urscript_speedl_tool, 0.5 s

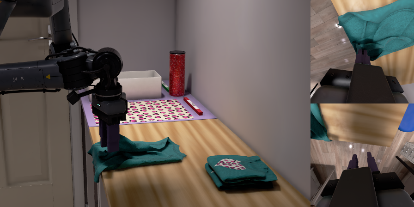R -113 443 1138, 0 100 0, 51 0 -86, 30. L -139 504 1408, 0 100 0, 95 0 -33, 3. Base. Camera 595, 0 28 96, 100 -1 0

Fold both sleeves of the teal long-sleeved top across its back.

speedl(in_tool([0.000, 0.000, 0.000, 0.00, 0.00, 0.00]), a=5) # right
rq_move(173) # right
speedl(in_tool([0.023, -0.031, 0.040, 0.00, -0.01, -0.56]), a=5) # left
rq_move(255) # left
set_base([0.000, 0.000, 0.000])
